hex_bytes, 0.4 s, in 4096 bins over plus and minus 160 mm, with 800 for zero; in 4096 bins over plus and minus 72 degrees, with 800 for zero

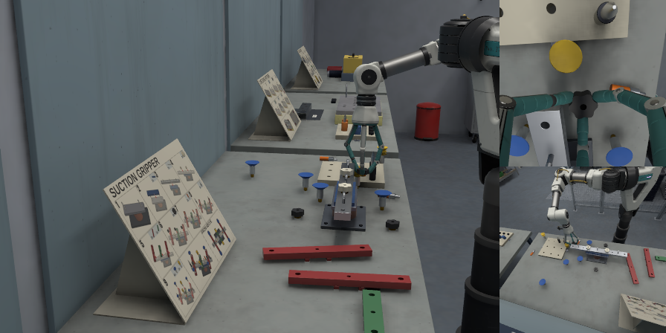R 353 521 1790, -2 99 -11, 72 -6 -70, 27, tips 0 -19 198, 17 11 199, -18 10 199. Base. Camera 603, 0 27 96, 100 0 0

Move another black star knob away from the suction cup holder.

62765158A80A811801EDE800800800800800800800800800800800800
